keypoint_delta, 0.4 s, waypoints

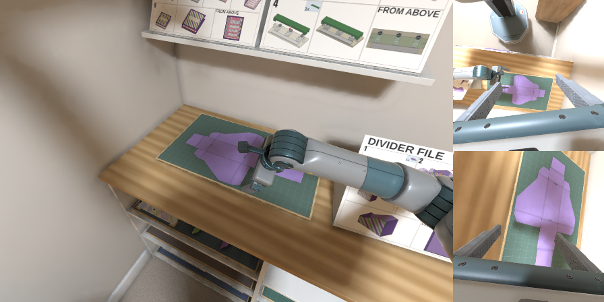R 84 531 468, -18 84 51, 36 -43 83, 128. L -129 32 374, 0 100 -1, -98 0 18, 128. Base. Head 10 43. Camera 650, 0 69 72, 100 0 0

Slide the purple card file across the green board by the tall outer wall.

R499496493500501502499499502 L499496490499500501499500500 B525489471
